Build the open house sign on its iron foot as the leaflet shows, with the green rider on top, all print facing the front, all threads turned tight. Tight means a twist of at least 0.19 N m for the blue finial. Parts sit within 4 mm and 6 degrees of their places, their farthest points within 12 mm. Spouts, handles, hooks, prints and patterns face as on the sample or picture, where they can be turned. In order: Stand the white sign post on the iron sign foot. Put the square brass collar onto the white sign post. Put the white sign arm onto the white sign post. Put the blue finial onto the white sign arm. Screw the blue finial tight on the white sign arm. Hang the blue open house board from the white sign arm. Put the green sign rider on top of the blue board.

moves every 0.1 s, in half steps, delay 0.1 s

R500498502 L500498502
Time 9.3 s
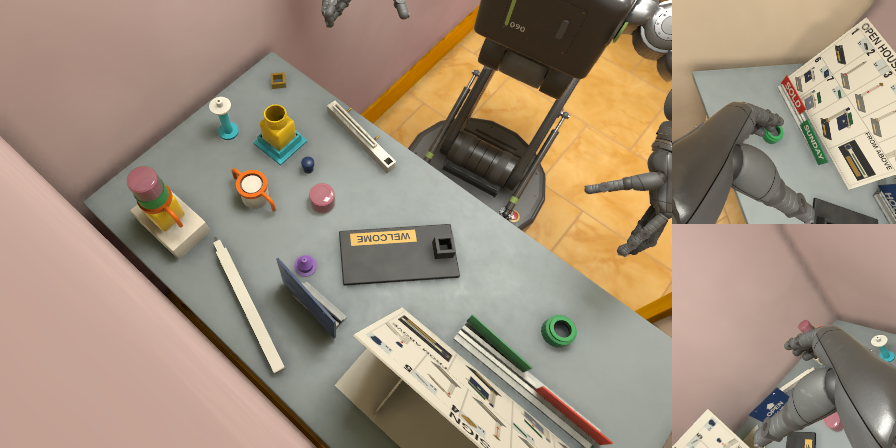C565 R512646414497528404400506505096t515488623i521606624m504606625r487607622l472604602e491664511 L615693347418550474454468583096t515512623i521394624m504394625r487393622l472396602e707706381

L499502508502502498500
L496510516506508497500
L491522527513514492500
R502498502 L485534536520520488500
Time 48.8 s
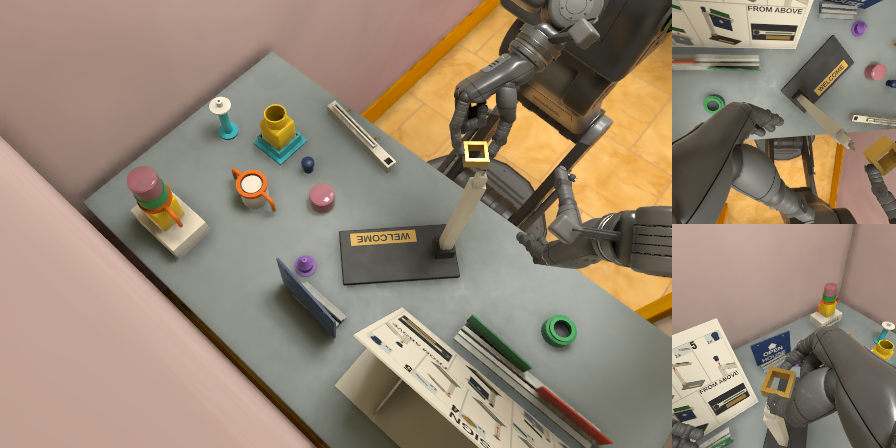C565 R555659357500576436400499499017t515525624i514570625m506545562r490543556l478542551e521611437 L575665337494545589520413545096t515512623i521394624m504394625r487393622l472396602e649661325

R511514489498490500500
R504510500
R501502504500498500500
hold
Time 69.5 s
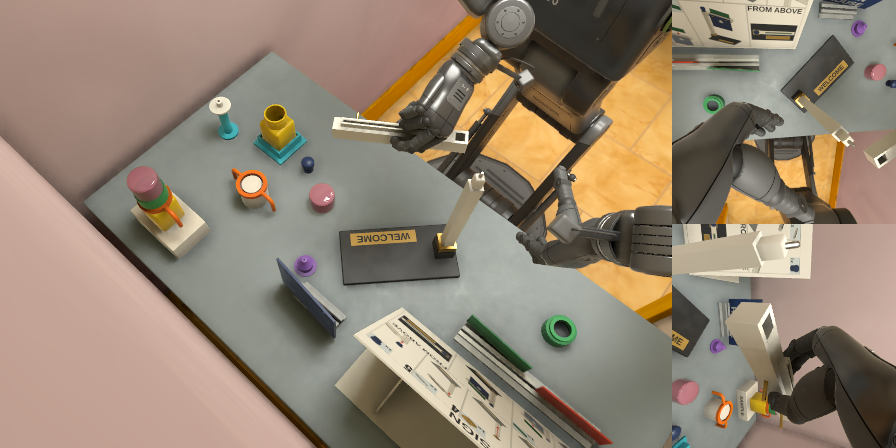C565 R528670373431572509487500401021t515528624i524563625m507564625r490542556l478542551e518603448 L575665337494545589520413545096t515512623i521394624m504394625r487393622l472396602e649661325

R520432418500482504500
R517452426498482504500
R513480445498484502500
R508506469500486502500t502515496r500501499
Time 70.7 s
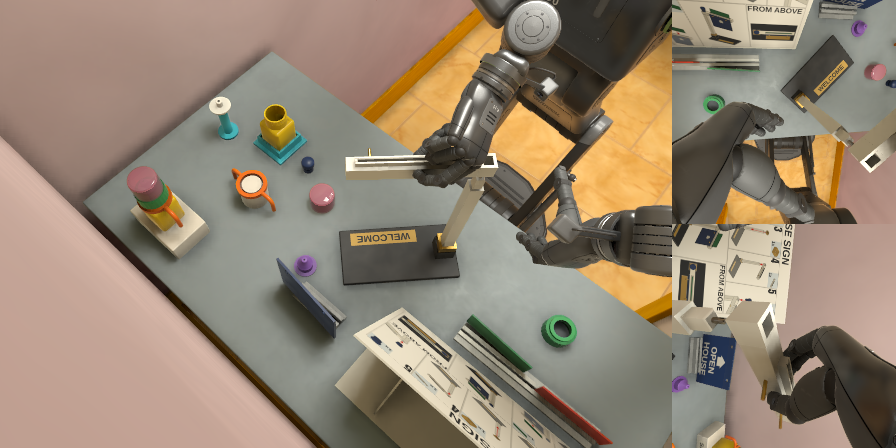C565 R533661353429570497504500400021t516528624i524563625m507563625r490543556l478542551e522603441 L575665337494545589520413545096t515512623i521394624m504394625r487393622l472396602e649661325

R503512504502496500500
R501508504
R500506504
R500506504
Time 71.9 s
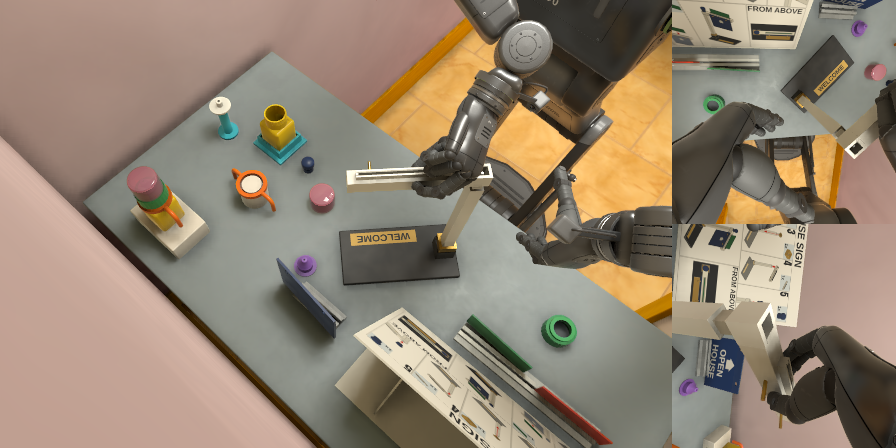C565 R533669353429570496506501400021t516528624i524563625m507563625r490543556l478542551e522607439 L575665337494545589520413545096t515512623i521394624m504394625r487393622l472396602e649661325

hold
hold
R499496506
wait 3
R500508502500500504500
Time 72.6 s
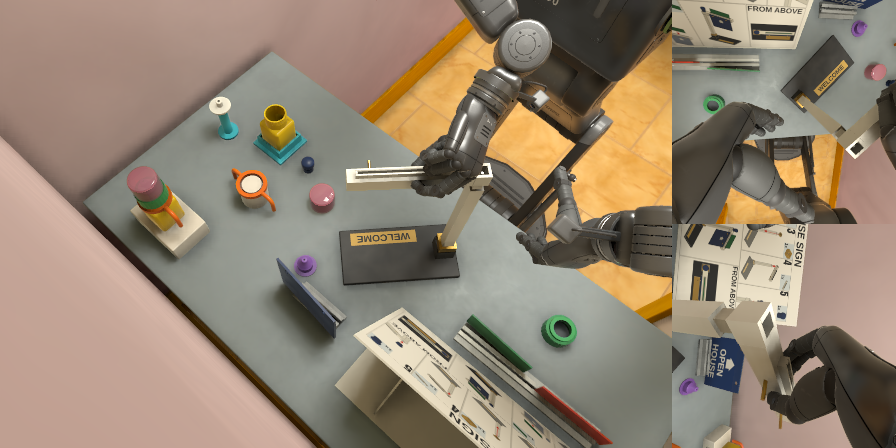C565 R533669353429570496506501400021t516528624i524563625m507563625r490543556l478542551e521607440 L575665337494545589520413545096t515512623i521394624m504394625r487393622l472396602e649661325

R502520502499500506500
R503524504499500506500
R503516504500500504500
R501508504
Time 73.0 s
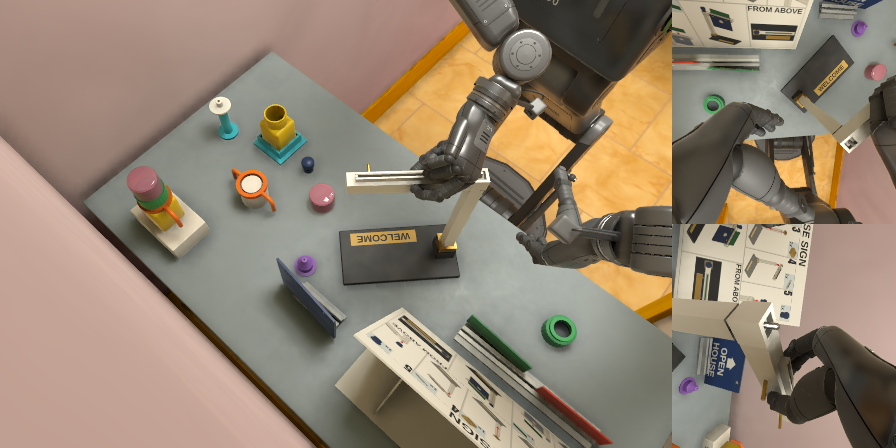C565 R533673353426568496506501400021t516528624i524563625m507563625r490543556l478542551e522608438 L575665337494545589520413545096t515512623i521394624m504394625r487393622l472396602e649661325

hold
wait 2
Rt500508498i499496499m500497499
Rt501500500i500499500m500499500
Rt500499500i500501500m500501500
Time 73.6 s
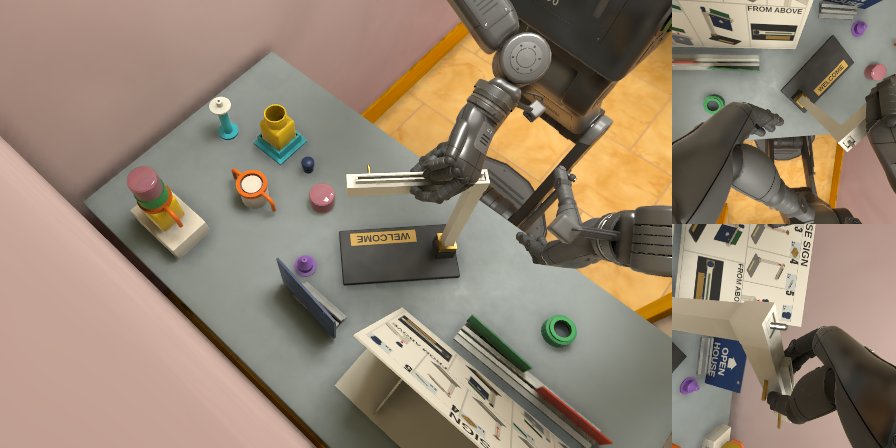C565 R533673353426567496506501400021t516528624i524564625m507564625r490543556l478542551e522609438 L575665337494545589520413545096t515512623i521394624m504394625r487393622l472396602e649661325

Rt500499500i500502500m500502500
Rt500499500i500503500m500503500
Rt500498500i500503500m500503500
Rt499492500i500508500m500508500r500499504l500499503
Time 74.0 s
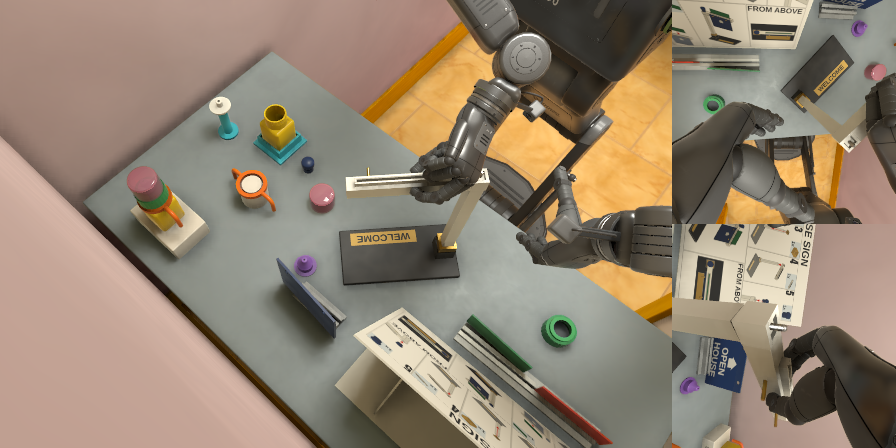C565 R533673353426567496506501400025t516526625i524566626m507566626r490543556l478542551e522609438 L575665337494545589520413545096t515512623i521394624m504394625r487393622l472396602e649661325

Rt499490500i500511500m500511500
Rr500498507l501498506
Rt500496500
Rr500500503l500500503
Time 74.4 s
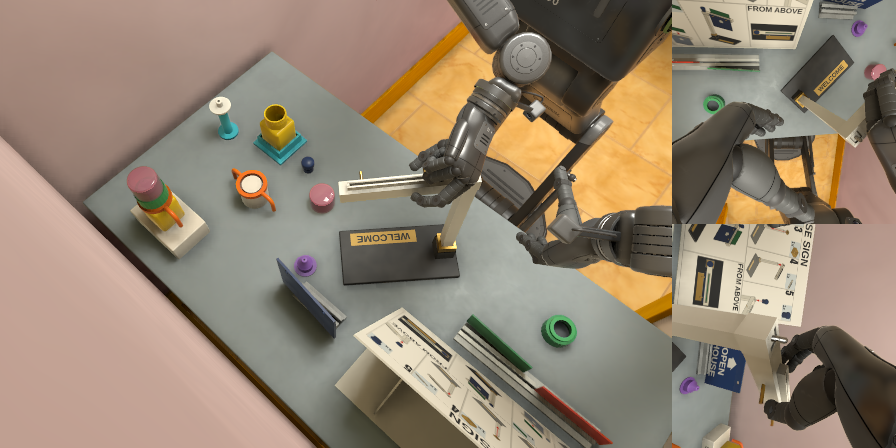C565 R533673353426567496506501400046t515516625i524577626m507577626r490541562l479540556e522609438 L575665337494545589520413545096t515512623i521394624m504394625r487393622l472396602e649661325

Rr500500502l500500502
Rr500500502l500500502
hold
R504492502r500500502
R508484503
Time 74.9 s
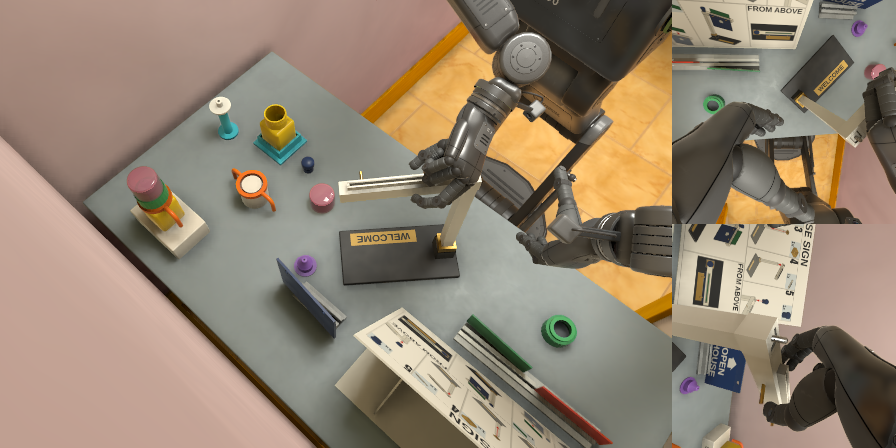C565 R533673353426567496506501400048t515515625i524578626m507578626r490541565l478539559e522608438 L575665337494545589520413545096t515512623i521394624m504394625r487393622l472396602e649661325

R514470504
R520458504
R526442505
R530428504
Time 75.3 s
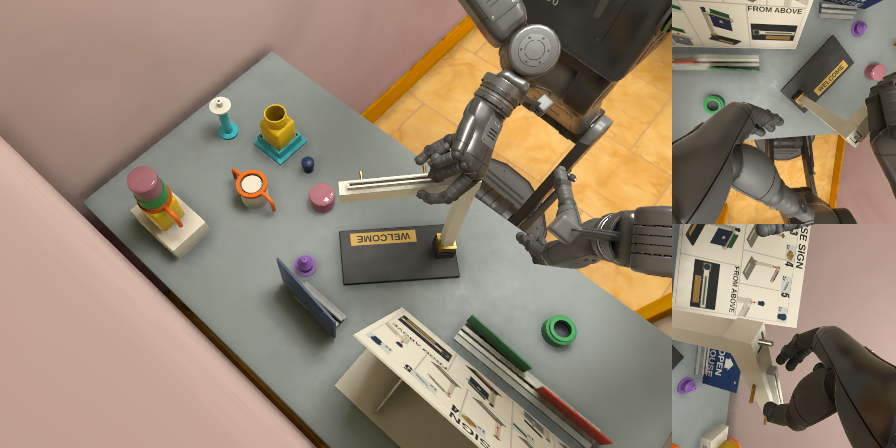C565 R535668353426567496506501400048t515515625i524578626m507578626r490541566l478539559e524606438 L575665337494545589520413545096t515512623i521394624m504394625r487393622l472396602e649661325

R516436500
R489468495
R466500494
R463512493
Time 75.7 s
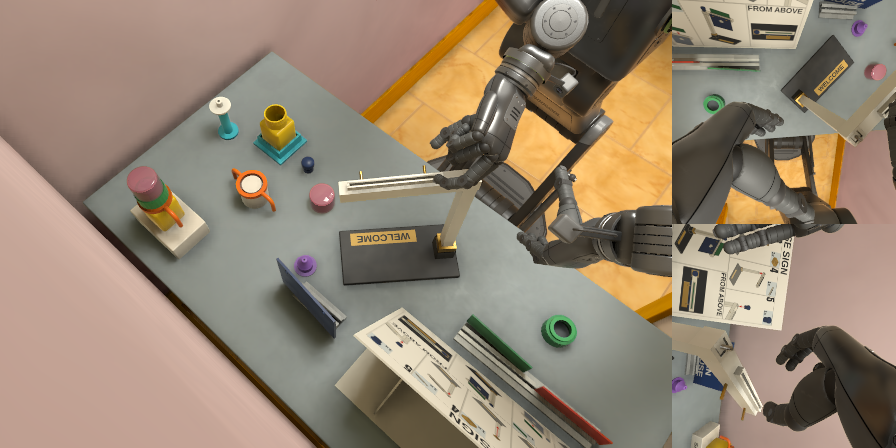C565 R537658352426567496506501400048t515515625i524578626m507578626r490541566l478539559e525602440 L575665337494545589520413545096t515512623i521394624m504394625r487393622l472396602e649661325

R474510497
hold
hold
hold
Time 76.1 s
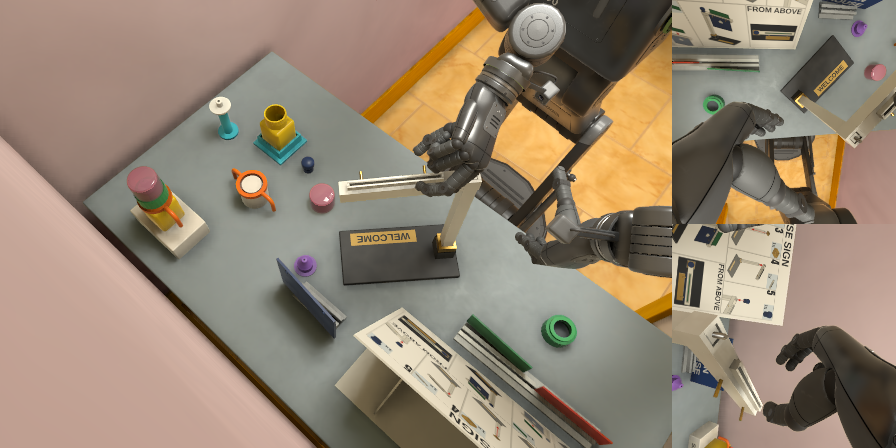C565 R533660351426568496506501400048t515515625i524578626m507578626r490541566l478539559e524603440 L575665337494545589520413545096t515512623i521394624m504394625r487393622l472396602e649661325

hold
B501500501
R498498504 B505498511
B513496528
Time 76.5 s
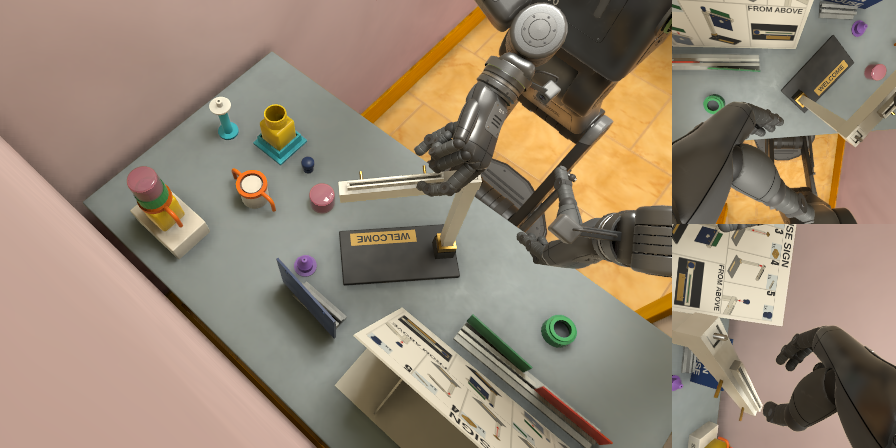C565 R533660351426567496506501400048t515515625i524578626m507578626r490541566l478539559e524603440 L575665337494545589520413545096t515512623i521394624m504394625r487393622l472396602e649661325

B522494546
B527493555
B526493554
B521494543
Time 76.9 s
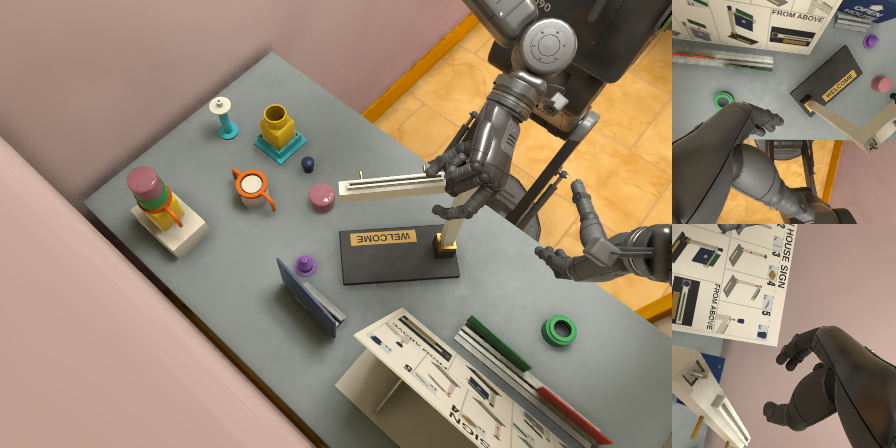C565 R538660336427567486519501402048t515515625i524578626m507578626r490541566l478539559e517603421 L582665328482545588513413547096t515512623i521394624m504394625r487393622l472396602e658660326

B512497525
hold
hold
hold
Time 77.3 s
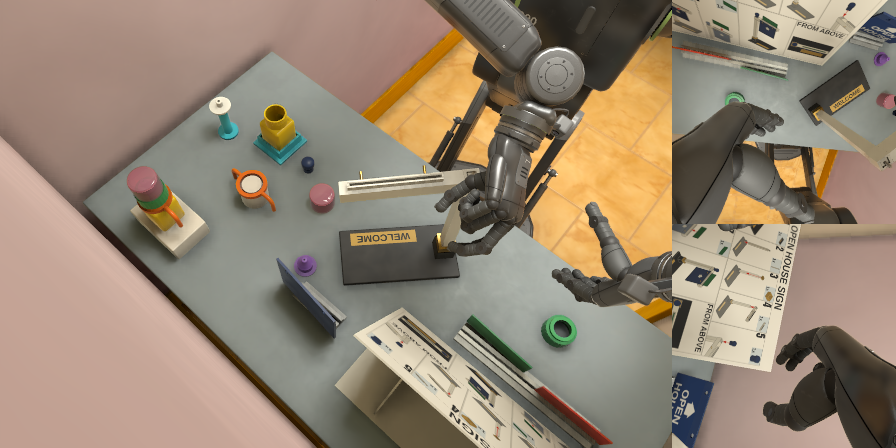C565 R541660328429568482526501403048t515515625i524578626m507578626r490541566l478539559e515603414 L585665323476544586510413548096t515512623i521394624m504394625r487393622l472396602e661661327

hold
hold
hold
hold
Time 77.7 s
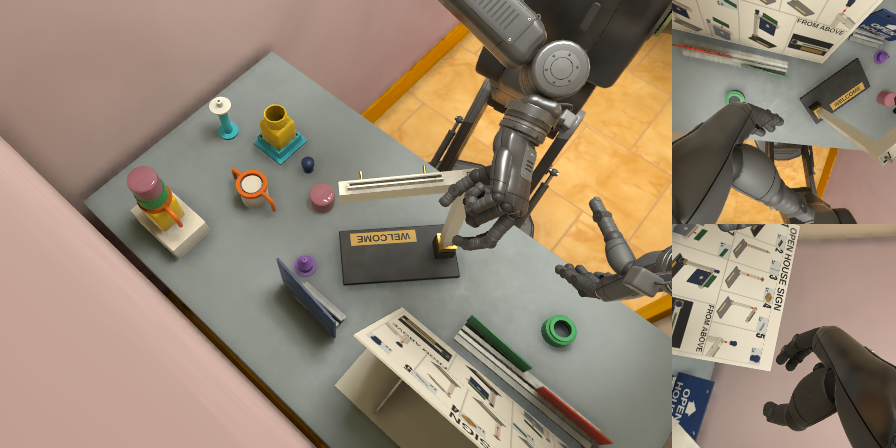C565 R541660330428567482525501403048t515515625i524578626m507578626r490541566l478539559e515603415 L586665324476545586510413548096t515512623i521394624m504394625r487393622l472396602e660661327

hold
hold
R489494523499506496500t500498500i500502500m500502500
R473494543495512491500
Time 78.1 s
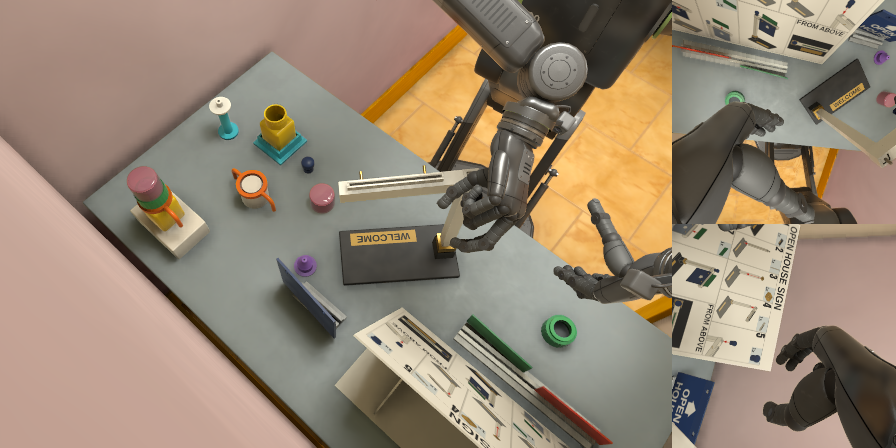C565 R542660329428567482525501403048t515515625i524578626m507578626r490541566l478539559e515603415 L586665324476545586510413548096t515512623i521394624m504394625r487393622l472396602e661661327

R453492571492522487500
R444494592490528483500
R439496603488532480500
R437502603488534480500
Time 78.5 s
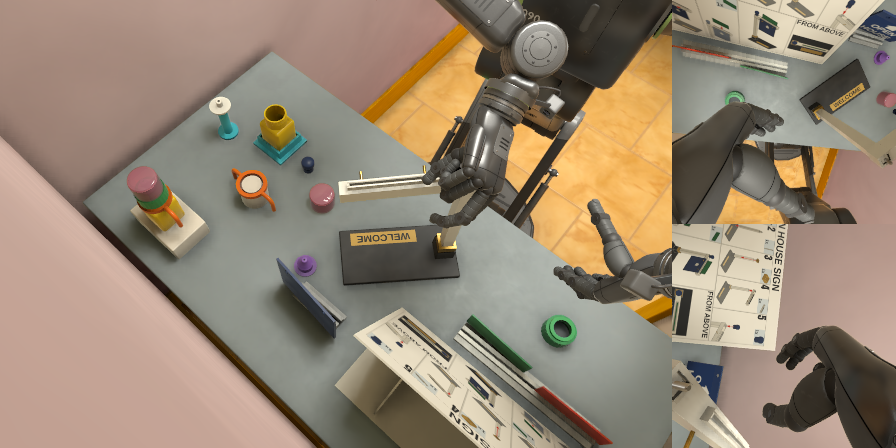C565 R533659344433573488510493401051t515514625i524580626m507580626r490541566l478539559e504601427 L586665324476545586510413548096t515512623i521394624m504394625r487393622l472396602e660661327

R437510599490536481500
R438520595491536479500 L500498502
R436532591491534479500
R435544587491534479500
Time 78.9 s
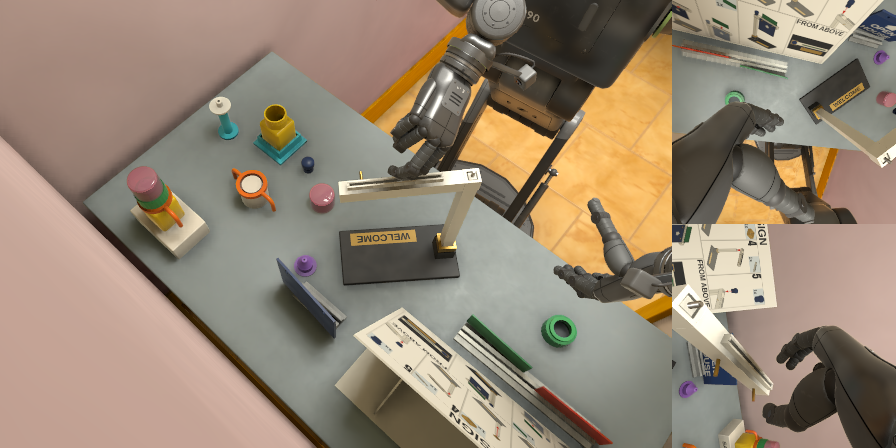C565 R523661360441580496489487401051t515514625i524580626m507580626r490541566l478539559e496602437 L586665324476545586510413548096t515512623i521394624m504394625r487393622l472396602e661661327

R438556579490534481500
R440568575490534481500
R443576568490534481500
R446582564491534479500
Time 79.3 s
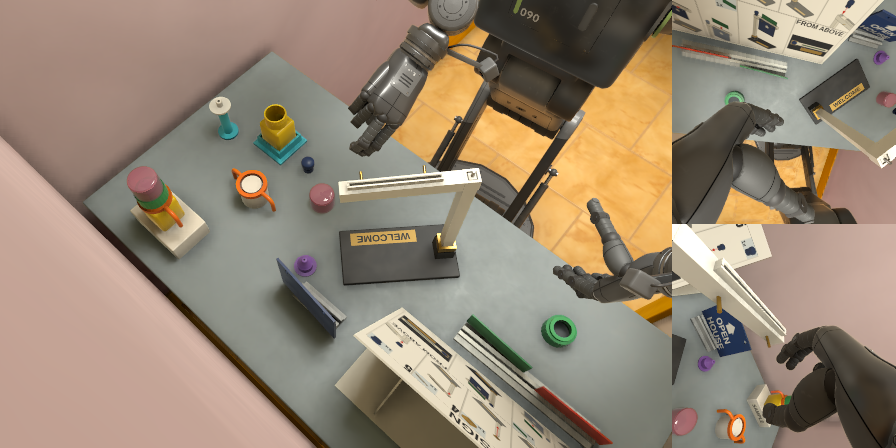C565 R511672376452588502465483408051t515514625i524580626m507580626r490541566l478539559e486611450 L586665324476545586510413548096t515512623i521394624m504394625r487393622l472396602e660661327

R446586560491532479500
R449588558493532479500e471560559
R449590558493532479500e479558558
R451590556491532479500
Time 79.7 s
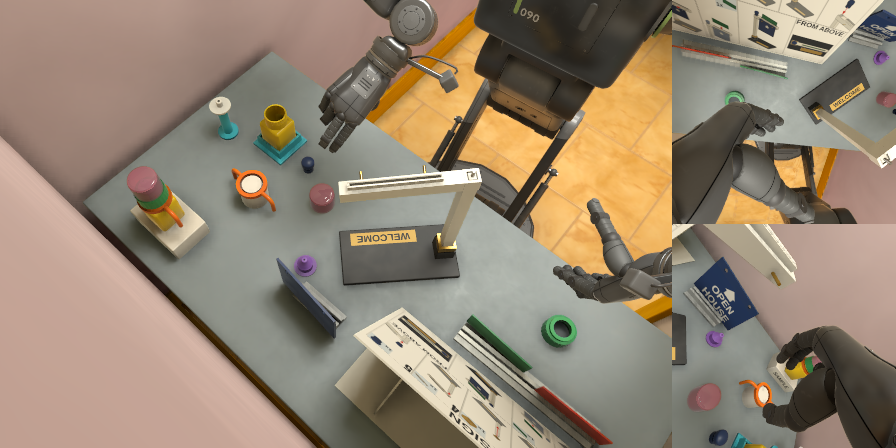C565 R501690388467594505443484419051t515514625i524580626m507580626r490541566l478539559e479623461 L586665324476545586510413548096t515512623i521394624m504394625r487393622l472396602e660661327

R451592554491532479500
R453594555491532479500
R455594551491532479500
R458594547491532479500
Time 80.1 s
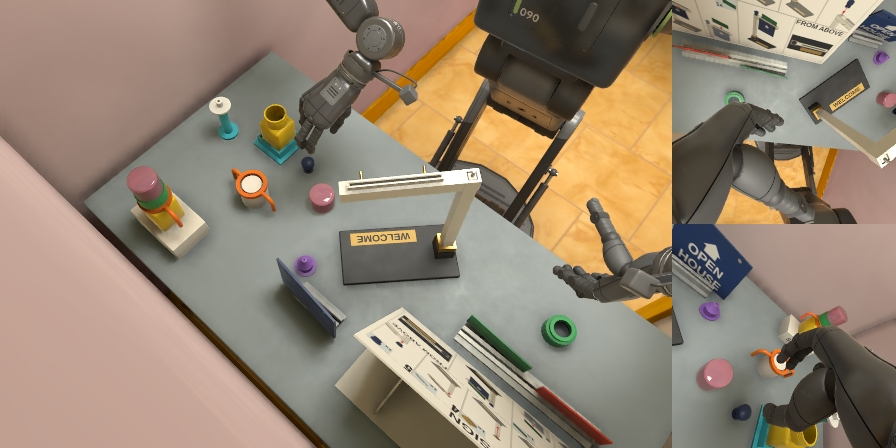C565 R491711400484599505423491436051t515514625i524580626m507580626r490541566l478539559e476638476 L585665324476545586510413548096t515512623i521394624m504394625r487393622l472396602e660661327

R467584538492528481500
R476570529494522485500
R488550519495516489500e501518506
R493534509495512491500e500506498
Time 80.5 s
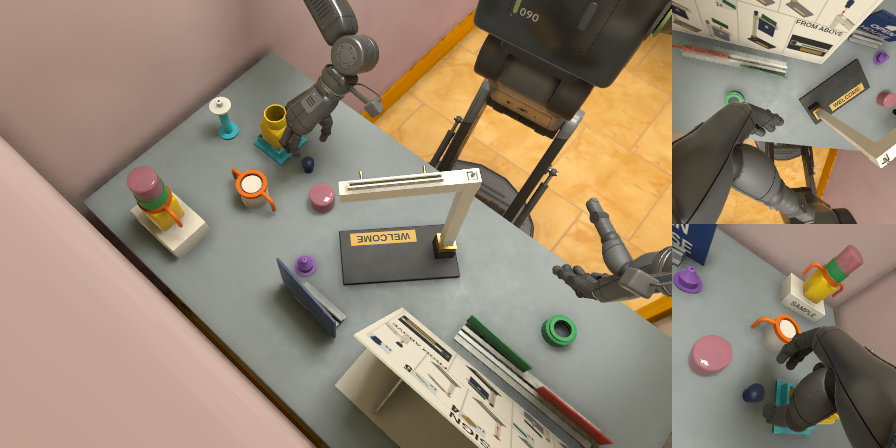C565 R485725406496600502413498450051t515514625i524580626m507580626r490541566l478539559e476643481 L585665324476545586510413548096t515512623i521394624m504394625r487393622l472396602e660661327

R498516504e500502496
Re500500500
hold
hold
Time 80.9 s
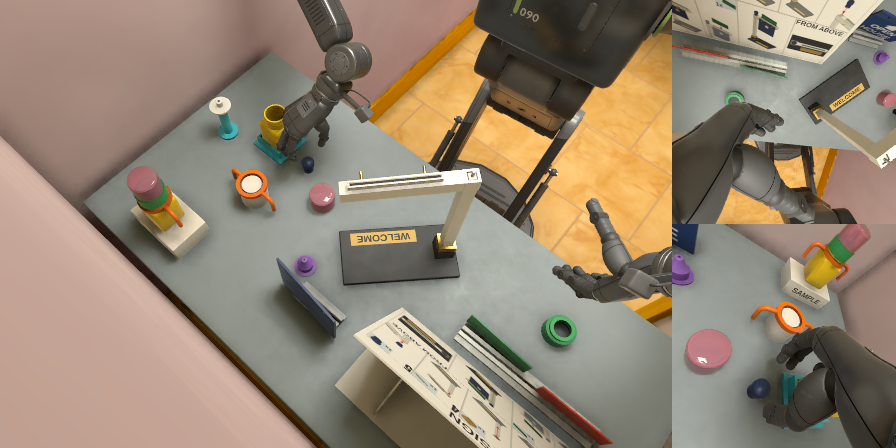C565 R484730407500600500411500455051t515514625i524580626m507580626r490541566l478539559e476644481 L585665324476545586510413548096t515512623i521394624m504394625r487393622l472396602e660661327

hold
R502498500
R504498499
hold
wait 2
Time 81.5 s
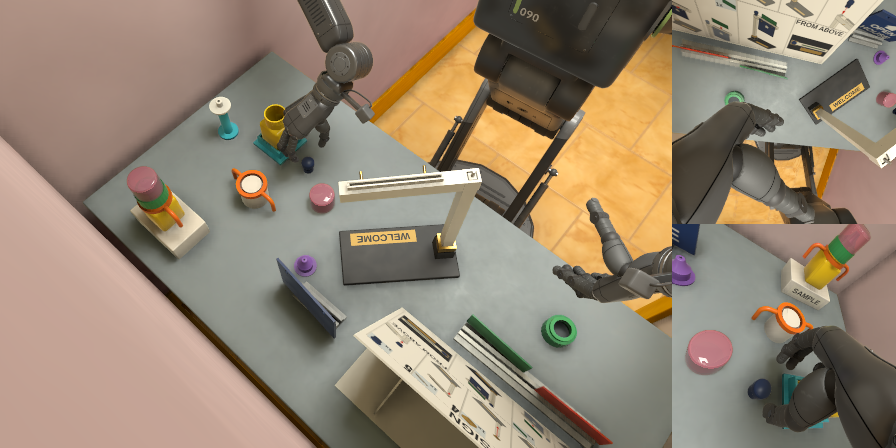C565 R484730407500600500411500455051t515514625i524580626m507580626r490541566l478539559e476644481 L585665324476545586510413548096t515512623i521394624m504394625r487393622l472396602e660660327

R502516502t500503500i500497500m499497500e500516500
R502534502t500505499m499497499r500500499e500530498
R500552502t500503500m500497500r500499500e502538486
R500556500t500504499i499498499m500497499
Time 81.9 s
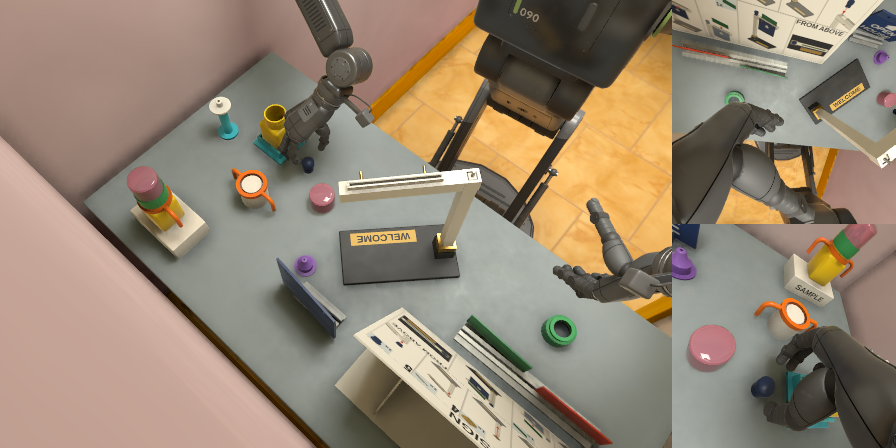C565 R484735407500600500411500455045t515517624i524577626m506577625r490541566l478539559e476647481 L585665324476545586510413548096t515512623i521394624m504394625r487393622l472396602e660661327

R500546500t500499500i500499500m500499500
R502528500t500499500
R502512502m500501500
hold
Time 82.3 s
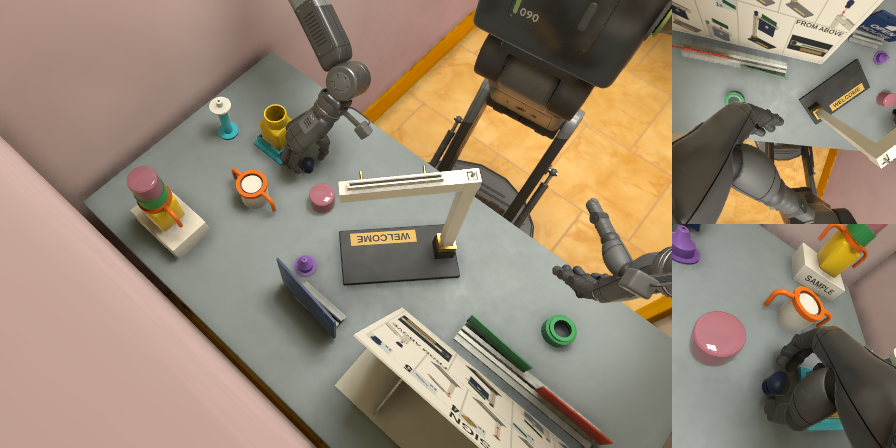C565 R484743406500600500411500455044t515517624i524576626m506576625r490540566l478539559e476652477 L585665324476545586510413548096t515512623i521394624m504394625r487393622l472396602e660661327

R502498502500502500500
hold
hold
R500498502t500505500i500494500m500496500
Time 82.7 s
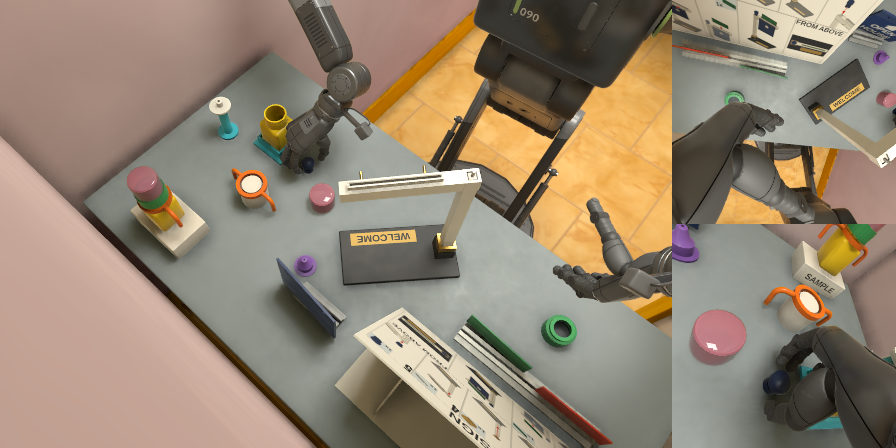C565 R484743406500600500411500455044t515517624i524576626m506576625r490540566l478539559e476652477 L585665324476545586510413548096t515512623i521394624m504394625r487393622l472396602e660661327

hold
Ri500494499m500496500
Rt500504500i500494499m500496500
Ri500495500m500496500
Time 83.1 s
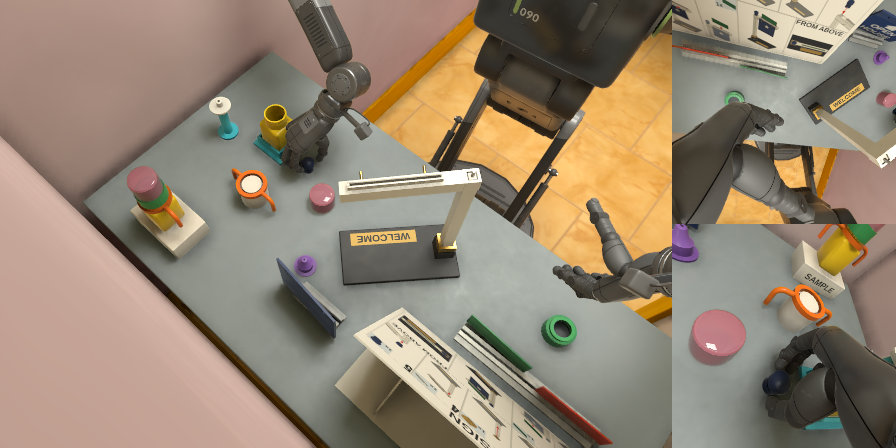C565 R484743406500600500411500455033t515522624i524569625m506571625r490540566l478539559e476652477 L585665324476545586510413548096t515512623i521394624m504394625r487393622l472396602e660661327

Rt500504500m500496500
Rt500504500i500496500m500496500
Rt500504500i500495500m500496500
Rt500504500i500495500m500496500
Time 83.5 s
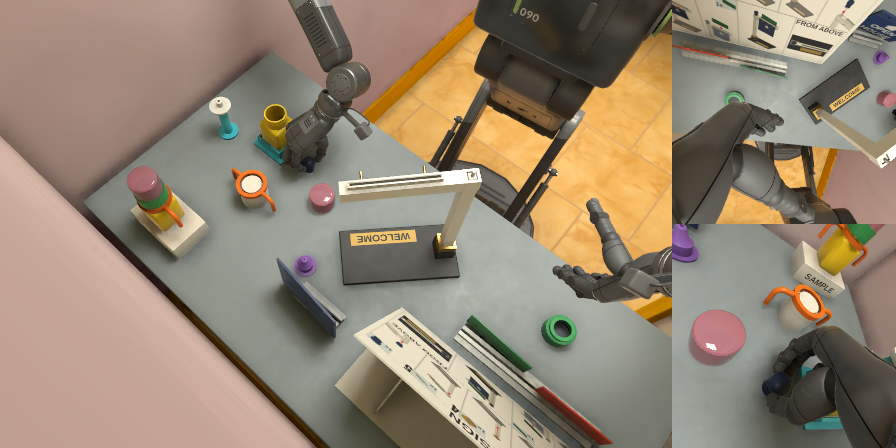C565 R484743406500600500411500455025t515526624i524564625m506567625r490540566l478539559e476652477 L585665324476545586510413548096t515512623i521394624m504394625r487393622l472396602e660661327

Rt500499500i499501500m500496500
Rt500504499i499498499m500499500
Rt501511497i499495498m500497498r500501498l501500498
Rt501514497i499494498r500500497
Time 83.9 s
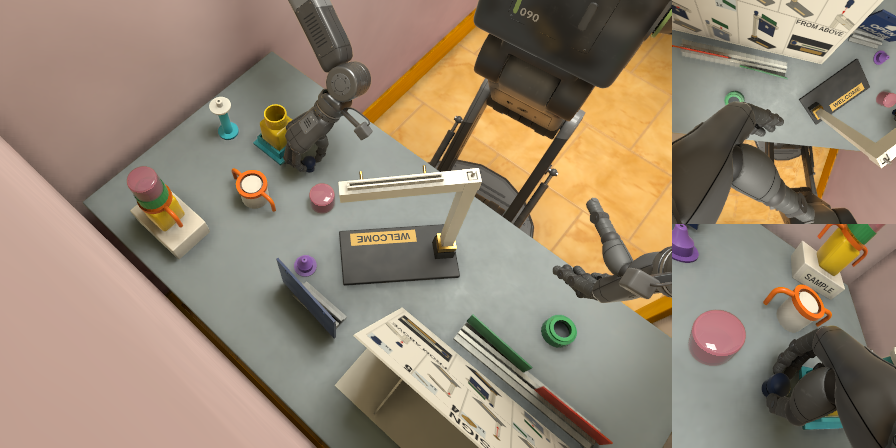C565 R484743407500600500411500455024t515526624i524563625m506565625r490540566l478539559e476652477 L585665324476545586510413548096t515512623i521394624m504394625r487393622l472396602e660661327

Rt501512497m500496498r500500497l501500497
Rr500500497
Ri499494499r500500497l500500498
Rm500495498r500500497l500500498
hold
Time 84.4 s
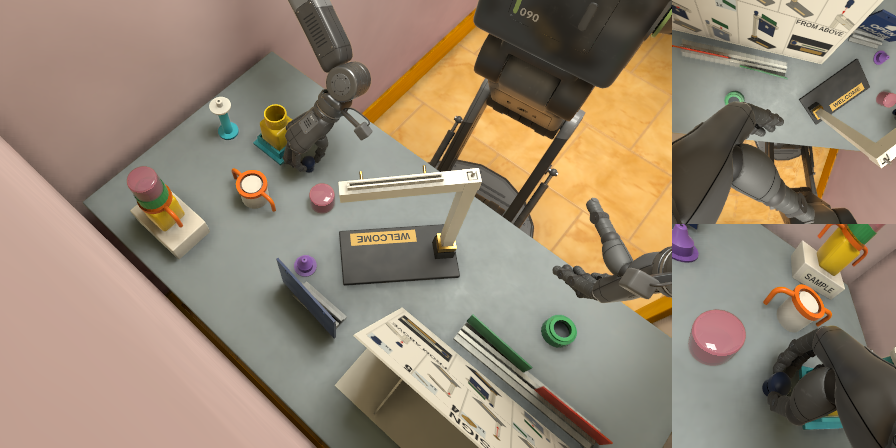C565 R484743407500600500410500455022t515528624i524563625m506566625r490540562l479540556e476652477 L585665324476545586510413548096t515512623i521394624m504394625r487393622l472396602e660661327

Rt501511497i499493498r500500497l500501498
R502496502t501512497l500501498
R502480500500498500500m500494498r500501497l500501498
R504460499500496500500i499492498l500501498
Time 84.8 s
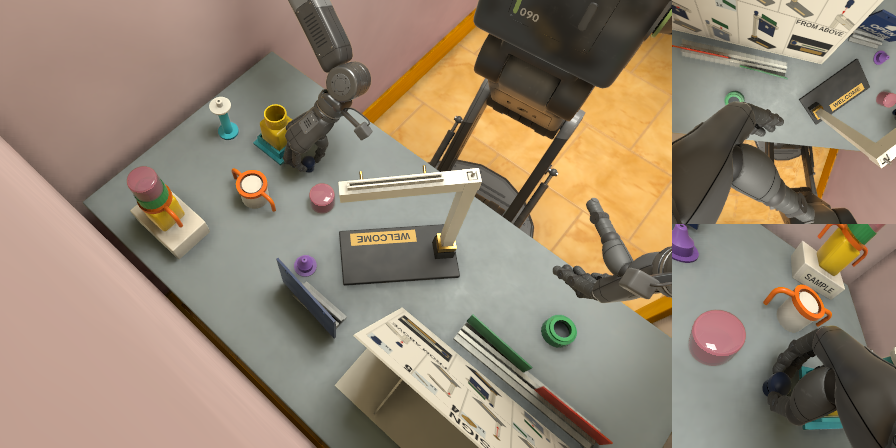C565 R484743406500600500411500455022t515528624i524563626m506565625r491540559l479540553e476652477 L585665324476545586510413548096t515512623i521394624m504394625r487393622l472396602e660661327

R515428490500492500500t501513497
R531406480500490500500r499501499l500501499
R546398467498486500500
R557402461500486500500t502515496r499502499
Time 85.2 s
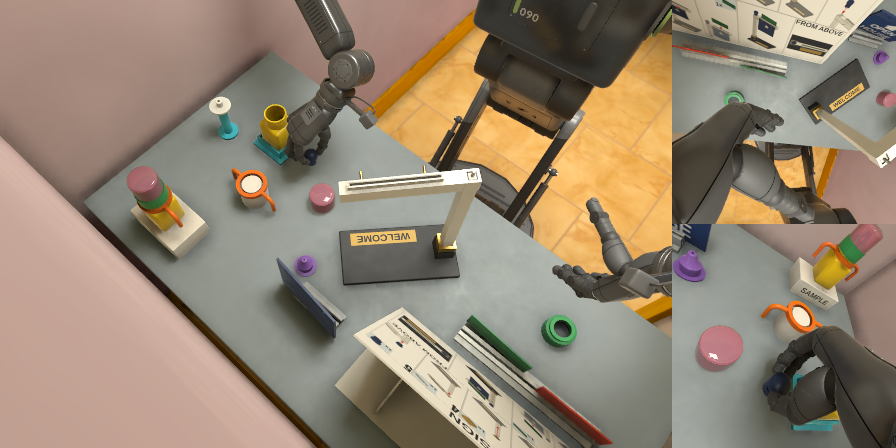C565 R487731405500600500413500451022t515527624i524563626m506565625r490541557l478541551e476648480 L585665324476545586510413548096t515512623i521394624m504394625r487393622l472396602e660661327

R564410457500484498500i498492497m500493498e497460455
R568412454500484498500e499456445 Le500500500
R570416454498484498500e503458442
R572418454498484500500e506456436
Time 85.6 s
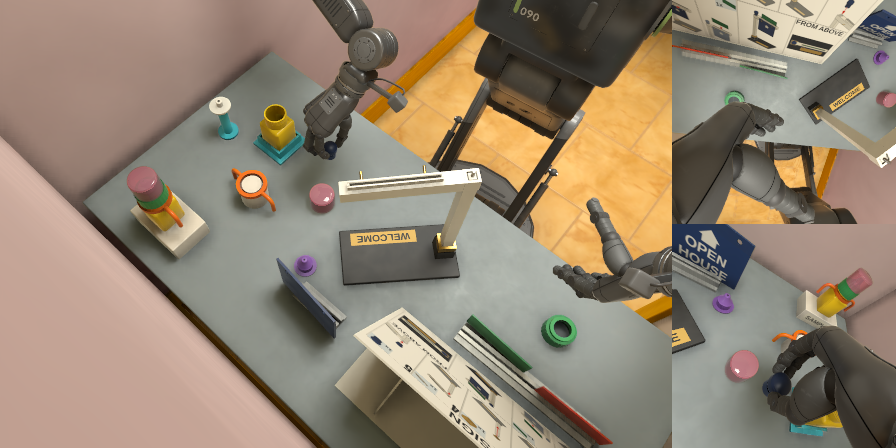C565 R498713396501600500418500443021t515527624i524563625m507565625r490542556l478542551e476640473 L585665324476545586510413548096t515512623i521394624m504394625r487393622l472396602e660660327

R570416456498484500500
R570412456498484500500
R569414460500482498500
R567412460498482498500
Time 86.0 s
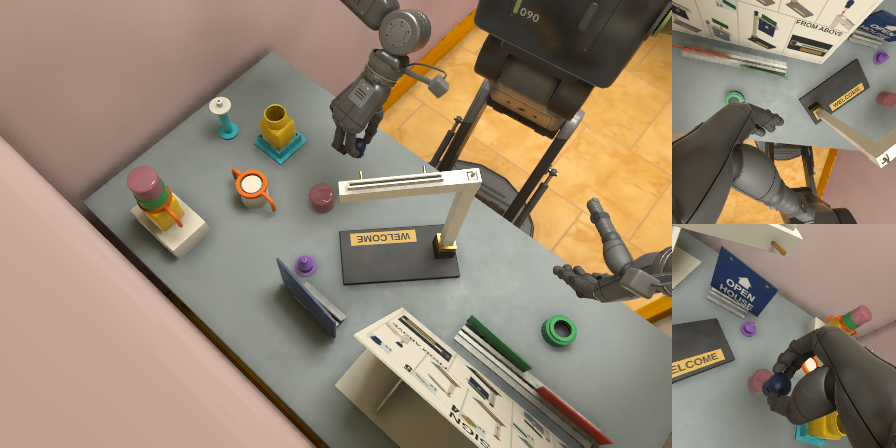C565 R512697387501600499425500434021t515527624i523563625m507565625r490542556l478542551e477631461 L585665324476545586510413548096t515512623i521394624m504394625r487393622l472396602e660660327

R565412460498482498500
R566412458498482500500
R566414454498482500500
R566416452498482500500
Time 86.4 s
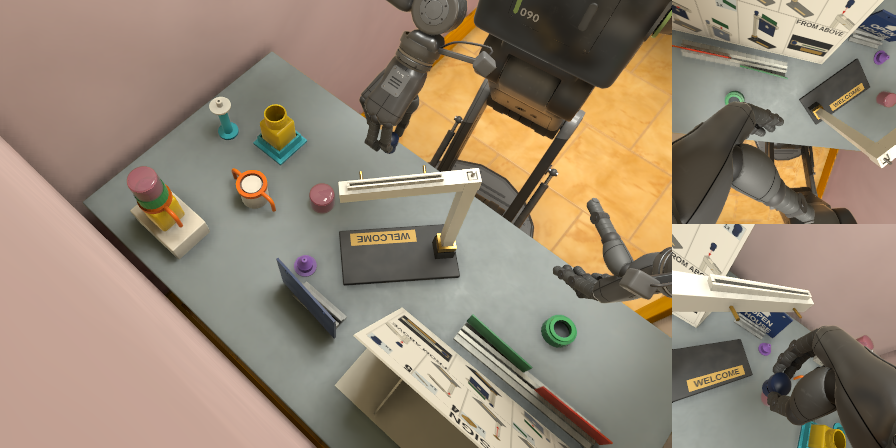C565 R525680379502600498433500426021t515527624i523563625m507565625r490542556l478542551e482621451 L586665324476545586510413548096t515512623i521394624m504394625r487393622l472396602e660661327

R567418448498484500500e541448445
R567420446498484500500e545450445
R569426444498484498500e549456444
R570432442500482498500
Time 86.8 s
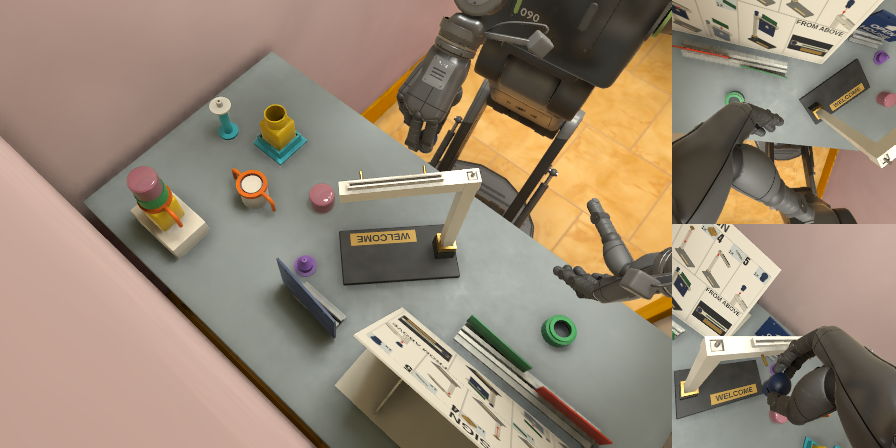C565 R538665368502600498442499419021t515527624i523563625m507565625r490542556l478542551e490611440 L586665324476545586510413548096t515512623i521394624m504394625r487393622l472396602e660660327

R565450446500482498500
R554470452498484500500
R536498472498488500500
R518516486498492500500
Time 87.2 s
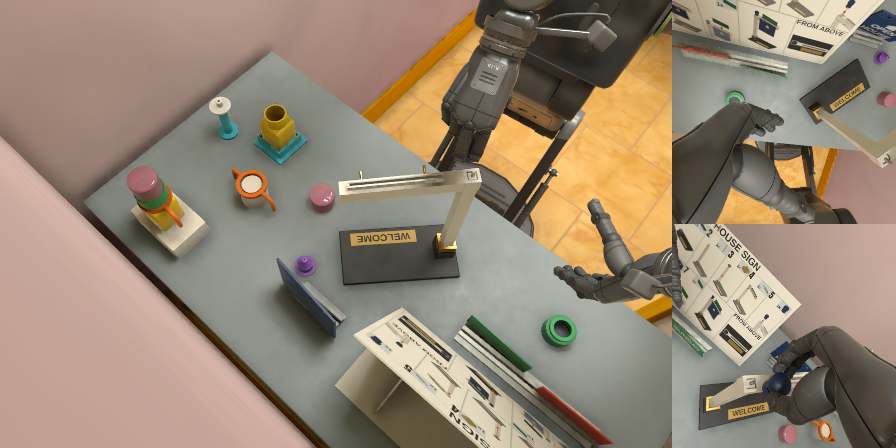C565 R553654356503600498453500412021t515527624i523563625m507565625r490542556l478542551e500606428 L586665324476545586510413548096t515512623i521394624m504394625r487393622l472396602e660660327

R506516499
R502508502498498500500
R500500504
hold
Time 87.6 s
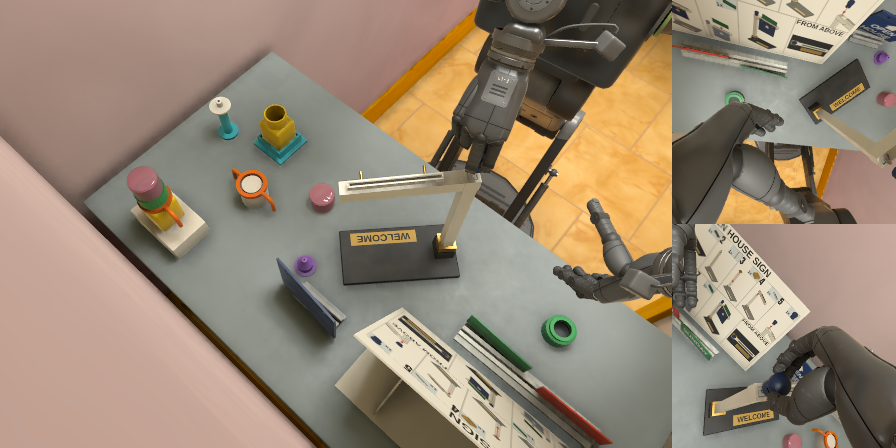C565 R554657355503600497455499410021t515527624i523563625m507565625r490542556l478542551e500607427 L585665324476545586510413548096t515512623i521394624m504394625r487393622l472396602e660660327

hold
hold
hold
R497498506
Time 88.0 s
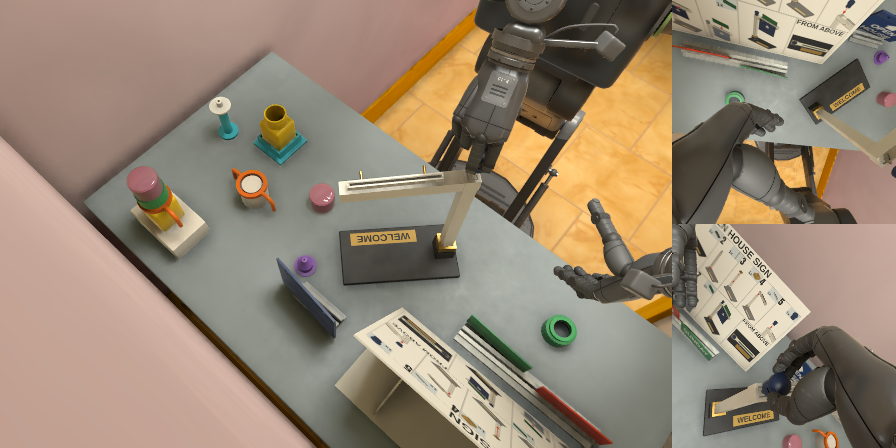C565 R554657355503600497456499410021t515527624i523563625m507565625r490542556l478542551e500607427 L586665324476545586510413548096t515512623i521394624m504394625r487393622l472396602e660660327

hold
hold
R500498504
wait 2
R500504504
R500510504
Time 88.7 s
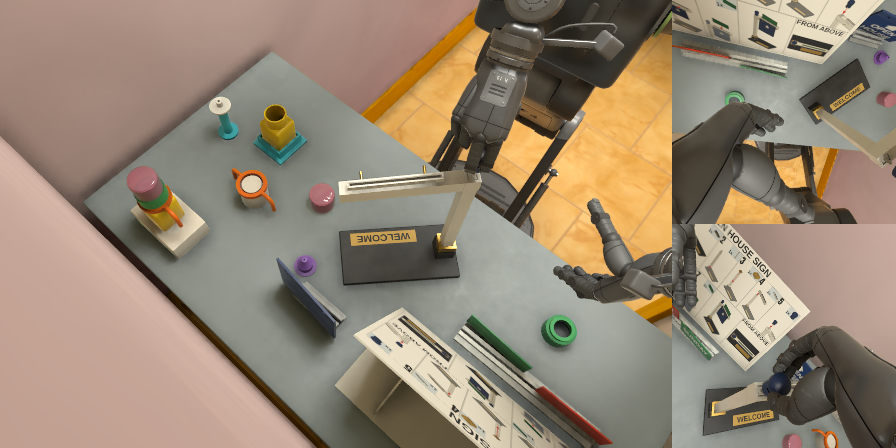C565 R554657355503600497455499410021t515527624i523563625m507565625r490542556l478542551e499608427 L586665324476545586510413548096t515512623i521394624m504394625r487393622l472396602e660660327

R500512502
R500508502
R500506502
R500504504
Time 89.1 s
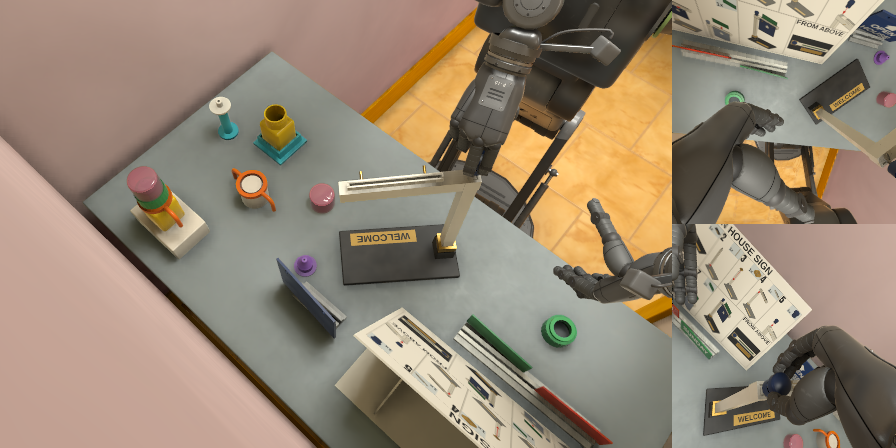C565 R554659355503600498455499410021t515527624i523563625m507565625r490542556l478542551e499609426 L586665324476545586510413548096t515512623i521394624m504394625r487393622l472396602e660660327

R500506504
R500508504
R500512502
R500514504
